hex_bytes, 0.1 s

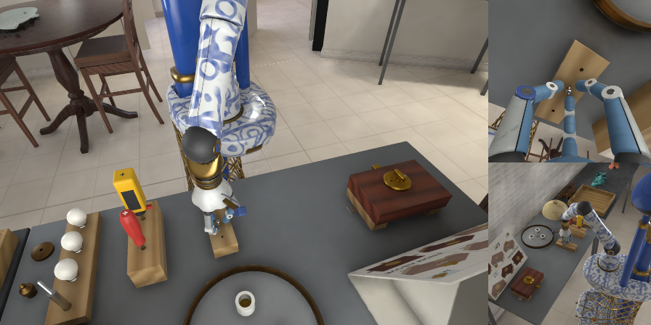R -98 598 437, 1 100 1, -95 1 -30, 22, tips 0 -19 146, 17 10 146, -16 9 146. Base. Camera 649, -4 68 74, 100 5 0

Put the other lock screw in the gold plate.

7F67F97FE800800800D4C800800800800800800800800800800800800
